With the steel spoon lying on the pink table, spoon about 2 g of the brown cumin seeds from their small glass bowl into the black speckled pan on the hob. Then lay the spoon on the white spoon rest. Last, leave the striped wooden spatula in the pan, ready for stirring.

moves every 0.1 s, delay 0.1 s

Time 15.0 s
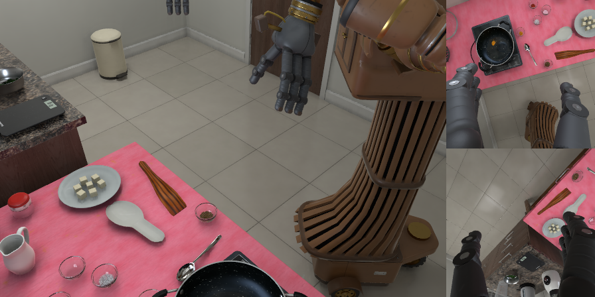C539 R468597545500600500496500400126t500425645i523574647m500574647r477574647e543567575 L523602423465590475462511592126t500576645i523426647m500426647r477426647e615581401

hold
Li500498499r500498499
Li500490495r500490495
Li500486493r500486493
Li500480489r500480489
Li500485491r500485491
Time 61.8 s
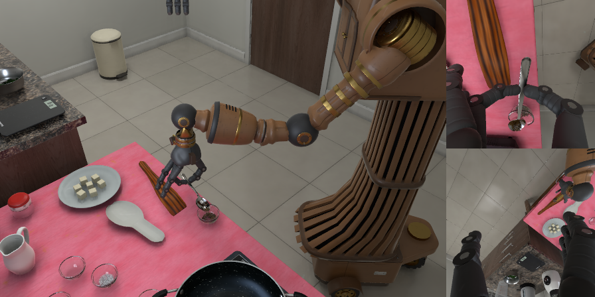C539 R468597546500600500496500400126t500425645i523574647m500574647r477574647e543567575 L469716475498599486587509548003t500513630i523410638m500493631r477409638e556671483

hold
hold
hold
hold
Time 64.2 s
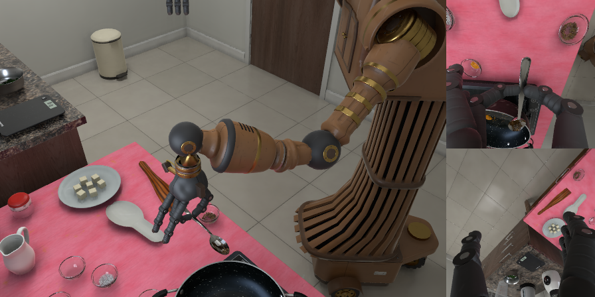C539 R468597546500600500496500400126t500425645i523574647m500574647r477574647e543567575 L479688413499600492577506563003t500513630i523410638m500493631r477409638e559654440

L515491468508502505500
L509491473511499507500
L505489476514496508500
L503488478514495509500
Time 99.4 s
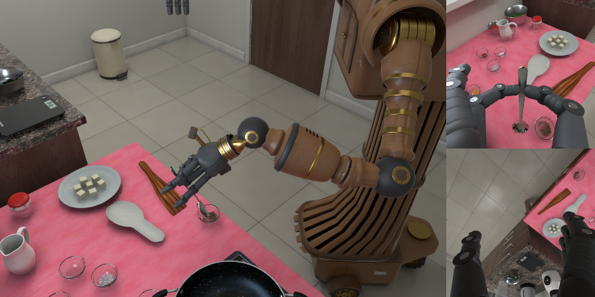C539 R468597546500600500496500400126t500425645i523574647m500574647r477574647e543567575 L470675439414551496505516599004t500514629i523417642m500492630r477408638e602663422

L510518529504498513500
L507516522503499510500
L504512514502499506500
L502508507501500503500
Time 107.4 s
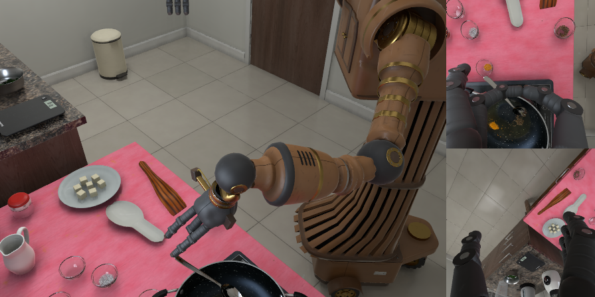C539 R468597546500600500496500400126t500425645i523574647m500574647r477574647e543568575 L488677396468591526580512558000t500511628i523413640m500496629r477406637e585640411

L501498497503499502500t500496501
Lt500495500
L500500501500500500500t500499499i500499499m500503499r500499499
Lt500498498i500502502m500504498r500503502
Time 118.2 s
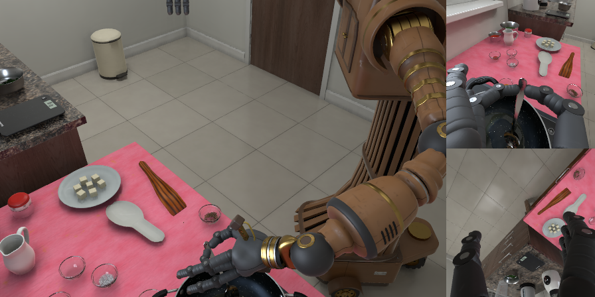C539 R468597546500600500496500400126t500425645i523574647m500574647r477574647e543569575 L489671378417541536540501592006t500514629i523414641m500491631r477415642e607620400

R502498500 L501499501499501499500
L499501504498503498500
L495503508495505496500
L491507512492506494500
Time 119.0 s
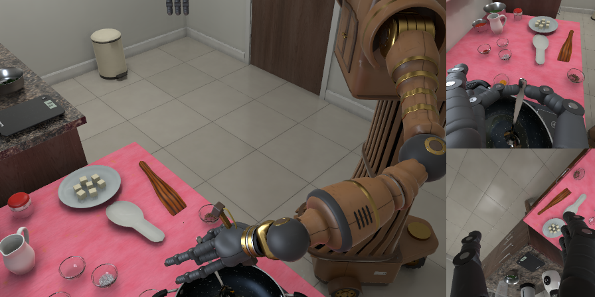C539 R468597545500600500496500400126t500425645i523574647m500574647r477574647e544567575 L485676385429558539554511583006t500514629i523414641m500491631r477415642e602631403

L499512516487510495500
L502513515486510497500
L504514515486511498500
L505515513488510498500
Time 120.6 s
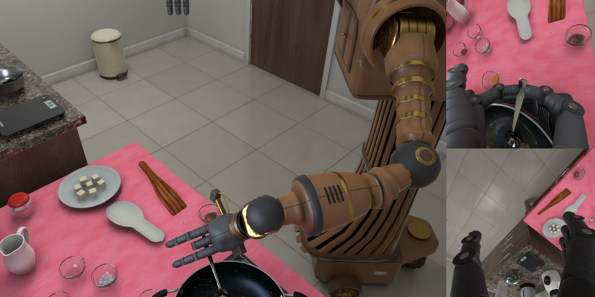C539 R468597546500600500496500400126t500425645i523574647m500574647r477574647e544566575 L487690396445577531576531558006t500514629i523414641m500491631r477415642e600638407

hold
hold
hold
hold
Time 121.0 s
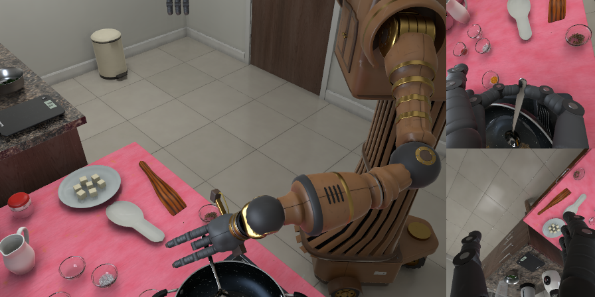C539 R468597546500600500496500400126t500425645i523574647m500574647r477574647e544566575 L487690396445577531576531558006t500514629i523414641m500491631r477415642e600638407

Lt500499500m500505497
Lm500501499
Lt500501500m500499500
Lt500503500m500497500
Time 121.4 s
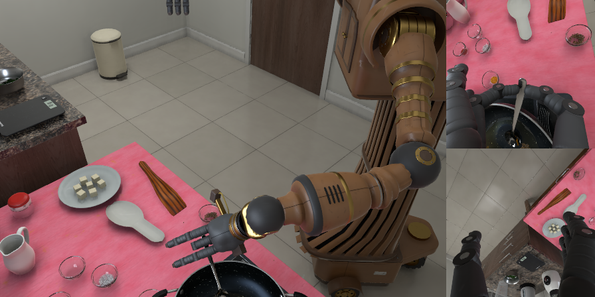C539 R468597546500600500496500400126t500425645i523574647m500574647r477574647e544566575 L487690396445577531576531558006t500515629i523414641m500490631r477415642e600638407

Lt500504500m500496500
Lt500506500i500498499m500493500r500498499
Lt500507500i500491494m500490500r500491494
Lt500505500i500487491r500488492
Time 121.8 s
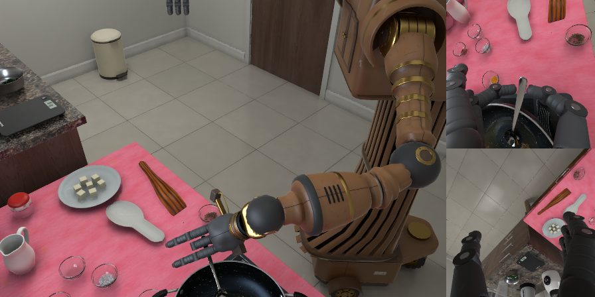C539 R468597546500600500496500400126t500425645i523574647m500574647r477574647e544566575 L487690396445577531576531558016t500519629i523413641m500485631r477414641e600638407

Li500488491r500488492
Li500491493m500498500r500491493
Lr500495495
Lr500496496
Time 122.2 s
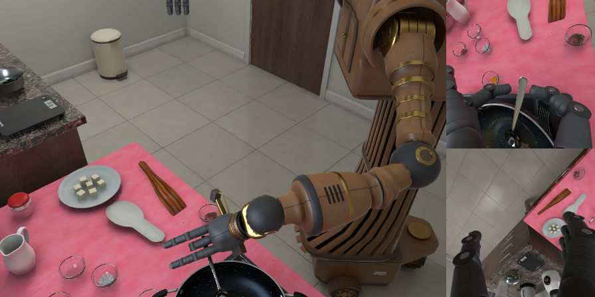C539 R468597546500600500496500400126t500425645i523574647m500574647r477574647e544566575 L487690396445577531576531558026t500523629i523400631m500479631r477401633e600638407

Li500498499
Lr500498498
hold
hold
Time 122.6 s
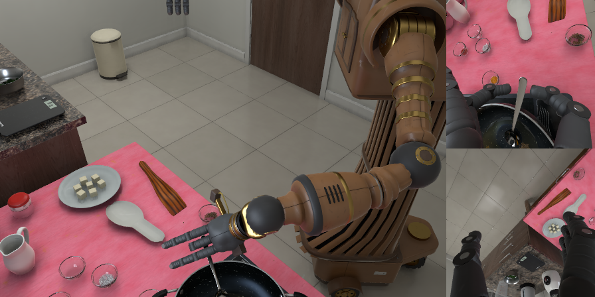C539 R468597546500600500496500400126t500425645i523574647m500574647r477574647e544566575 L487690396445577531576531558027t500523629i523398630m500479631r477402633e600638407

Lr500495496
L501500499499502498500i500498498
L502501498499505496500r500496496
L502503496499508494500r500497497
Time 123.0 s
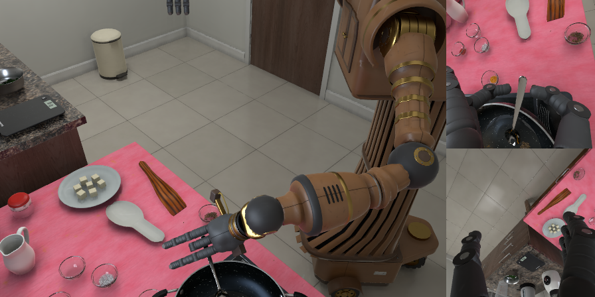C539 R468597546500600500496500400126t500425645i523574647m500574647r477574647e544566575 L487690396448579532579529555027t500523629i523399631m500479631r477400631e597640408

L502504495499510491500r500497497
L503504494499510489500
R501499500 L503504494498509488500
L503504493498507487500
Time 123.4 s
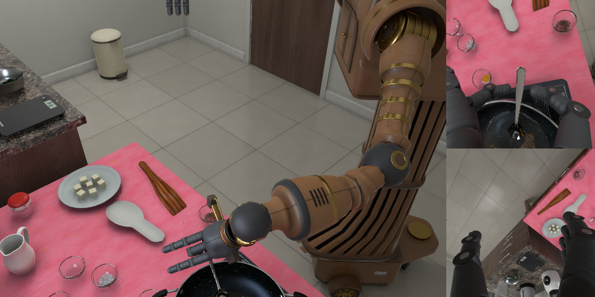C539 R468597545500600500496500400126t500425645i523574647m500574647r477574647e544567575 L489692393466586538589517542027t500523629i523399631m500479631r477400632e583644414

R500500502 L501504494498506487500r500496496
L500503496498504490500
L500501498498502493500
R501499500 L501500498498501496500
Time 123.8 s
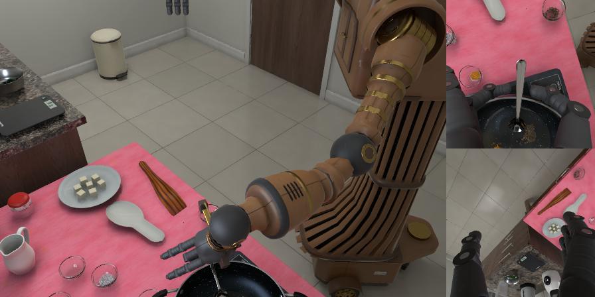C539 R468597546500600500496500400126t500425645i523574647m500574647r477574647e544566575 L489694391481591538593504536027t500523629i523399631m500479631r477400631e570641420

hold
R501500499 L502500499
hold
hold
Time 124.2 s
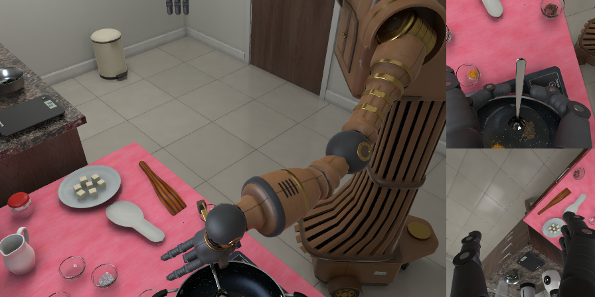C539 R468597546500600500496500400126t500425645i523574647m500574647r477574647e543567575 L490694391483591537593503536027t500523629i523399631m500479631r477400631e569641420

L499499499t500495500i500498498m500505500r500497498
L498499499
Lm500505500
R500499501 Lt500497500i500498498m500505500
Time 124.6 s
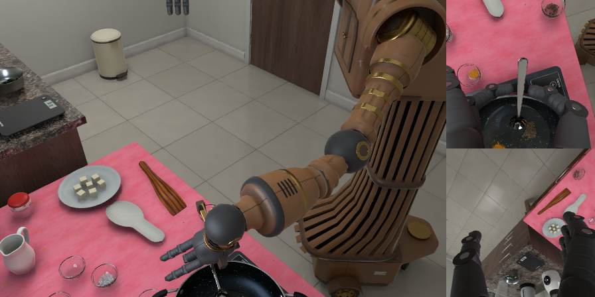C539 R468597545500600500496500400126t500425645i523574647m500574647r477574647e543567575 L489694391483591537593503536019t500520629i523399631m500482631r477398630e568640421

L500500500t500497500m500505500
Lt500497500m500505500
Lt500496499m500505499
Lt500496499m500505499
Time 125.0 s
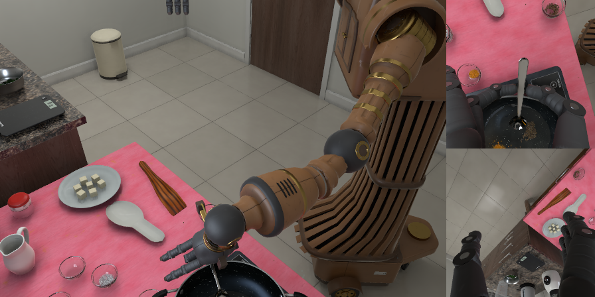C539 R468597546500600500496500400126t500425645i523574647m500574647r477574647e543568575 L489694390483591537593503536010t500516630i523400631m500489631r477397629e568640421

R501500500 Lt500496500m500505500
Lt500496500m500505500
Lt500500499m500501500
Lt500499498i500499499m500503497r500503502
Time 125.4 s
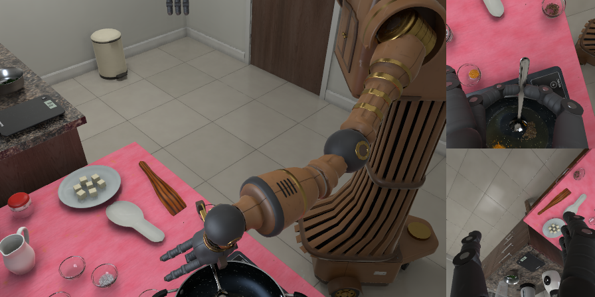C539 R468597546500600500496500400126t500425645i523574647m500574647r477574647e544567575 L489694390483591537593503536004t500514630i523400631m500492631r477397629e568640421

Lt500498497i500503502m500505496r500506505
Lt500496498i500505504m500506497r500506505
Li500505504r500506505
Li500502502r500506505
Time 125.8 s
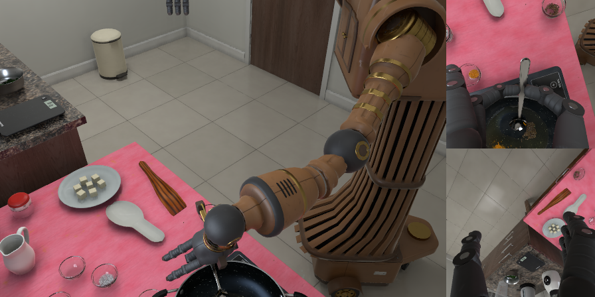C539 R468597545500600500496500400126t500425645i523574647m500574647r477574647e544567575 L489694391483591537593503536004t500514629i523407637m500492630r477404634e568640421

L501498500i500501501r500507505
L501496500r500507504
L500492499
L501488499r500506503
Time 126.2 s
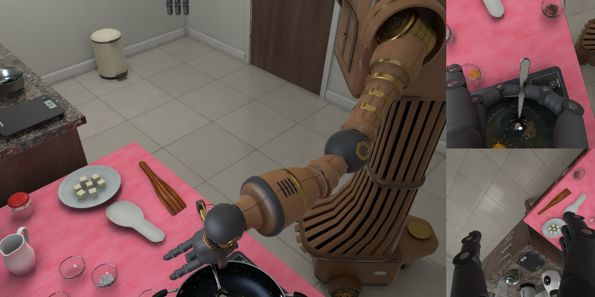C539 R468597545500600500496500400126t500425645i523574647m500574647r477574647e544567575 L489693390483591537593503536004t500514629i523408638m500492631r477411639e568640420

L501482499i500501500r500506503
L502477499
R501498500 L502479499
L501487499
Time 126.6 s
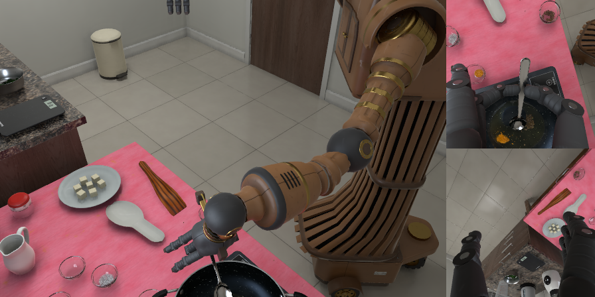C539 R469597546500600500496500400126t500425645i523574647m500574647r477574647e544567575 L490685390483591537593504536004t500514629i523412641m500492631r477417642e569638419

R499501500 L500494499
hold
R501499500
L501499500
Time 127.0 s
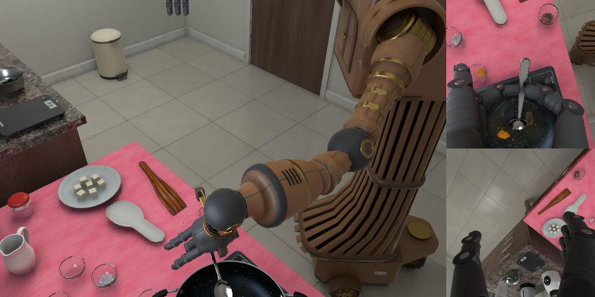C539 R468597546500600500496500400126t500425645i523574647m500574647r477574647e544567575 L489683390483591537593503536004t500514629i523414642m500492631r477418642e569637418

L500499501
hold
L500500500
hold
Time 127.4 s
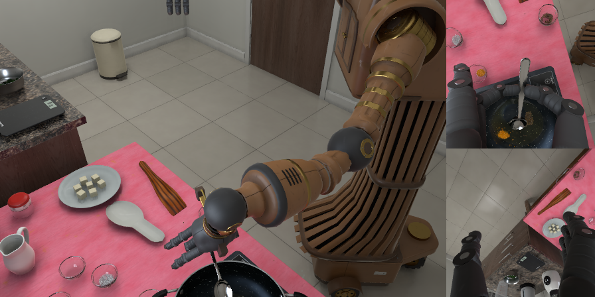C539 R468597546500600500496500400126t500425645i523574647m500574647r477574647e544567575 L489683390483591537593503536004t500514629i523414642m500492631r477418642e569637418

hold
hold
hold
hold
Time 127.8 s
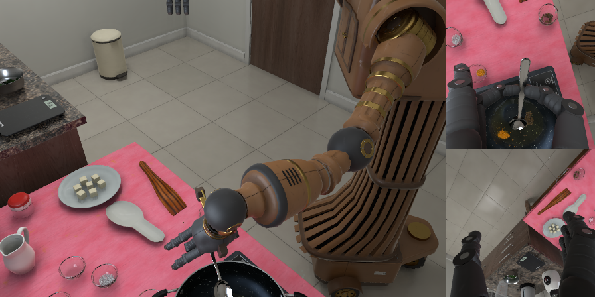C539 R468597546500600500496500400126t500425645i523574647m500574647r477574647e544566575 L489683390483591537593503536004t500514629i523414642m500492631r477418642e569637419

hold
hold
hold
hold
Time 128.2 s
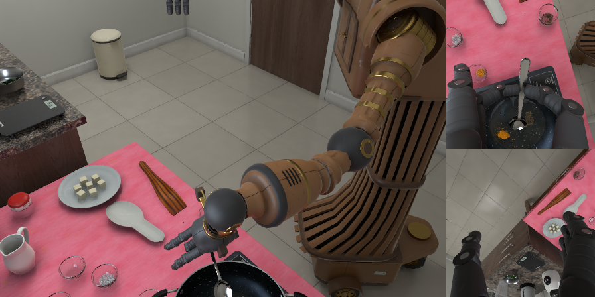C539 R468597546500600500496500400126t500425645i523574647m500574647r477574647e544566575 L489683390483591537593503536004t500514629i523414642m500492631r477418642e569637419

hold
hold
hold
hold
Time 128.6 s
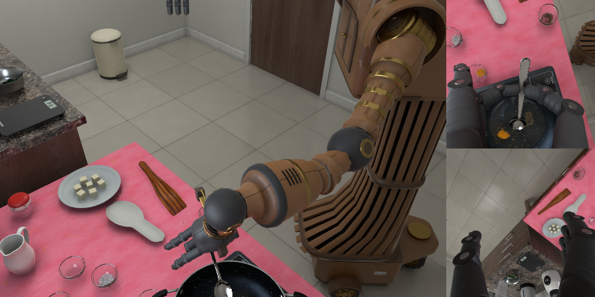C539 R468597546500600500496500400126t500425645i523574647m500574647r477574647e544566575 L489683390483591537593503536004t500514629i523414642m500492631r477418642e569637419

hold
hold
hold
hold
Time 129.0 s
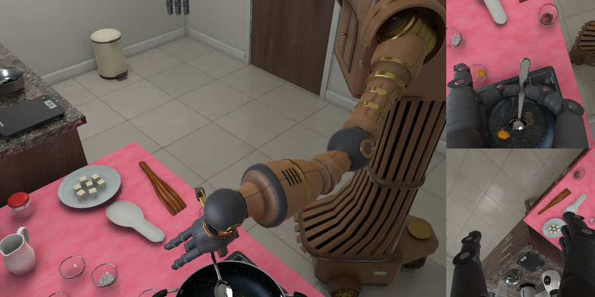C539 R468597546500600500496500400126t500425645i523574647m500574647r477574647e544566575 L489683390483591537593503536004t500514629i523414642m500492631r477418642e569637419

hold
hold
hold
hold
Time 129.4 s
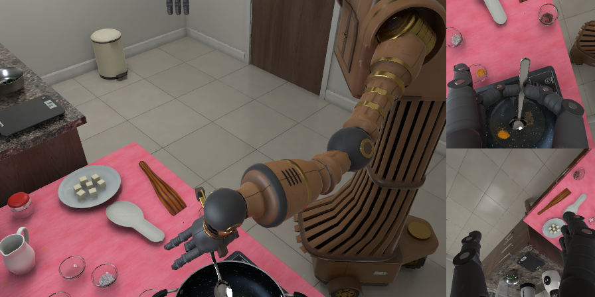C539 R468597546500600500496500400126t500425645i523574647m500574647r477574647e544566575 L489683390483591537593503536004t500514629i523414642m500492631r477418642e569637419

hold
L501496503498500500500
L501492507495500499500
L501487512491502499500
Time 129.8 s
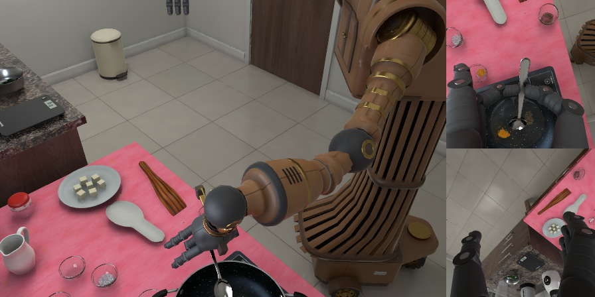C539 R468597546500600500496500400126t500425645i523574647m500574647r477574647e544566575 L490682391483593534593504536004t500514629i523414642m500492631r477418642e571638418

L501485518487505499500
L501487525484510501500
L500490529484515503500
L500495529484520504500
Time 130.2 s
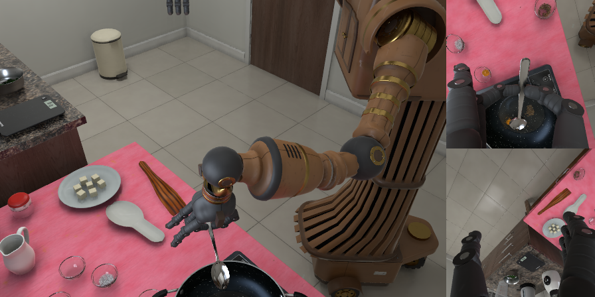C539 R468597546500600500496500400126t500425645i523574647m500574647r477574647e544566575 L490677399485598516597511523004t500514629i523414642m500492631r477418643e576642417

L500499527485523505500
L500501525487524506500
L498501522488524505500
L494501520489524503500
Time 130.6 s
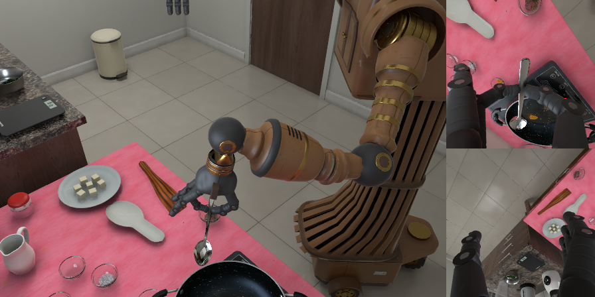C539 R468597546500600500496500400126t500425645i523574647m500574647r477574647e544566575 L489677411479598499596520481004t500514629i523414642m500492631r477418643e582649418

L489501520490523501500
L484501519490523500500
L481501518490522499500
L480501516490521499500
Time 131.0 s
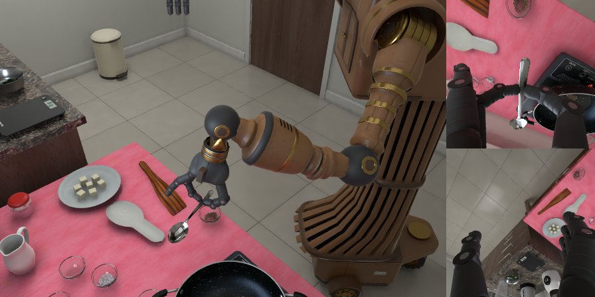C539 R468597546500600500496500400126t500425645i523574647m500574647r477574647e544566575 L484677418477597492585516450004t500514629i523414642m500492631r477418643e577654424

L479501515490521499500
L479500513491522500500
R501499500 L481500511492522500500
L485500510494522499500
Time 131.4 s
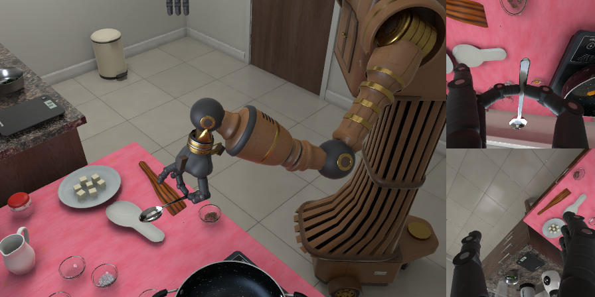C539 R468597545500600500496500400126t500425645i523574647m500574647r477574647e544566575 L475678424474596487564507423004t500514629i523414642m500492631r477418643e567659436

L487500510496522498500
L490500509497523497500
R501500501 L492500508497523496500
L492499507497523496500
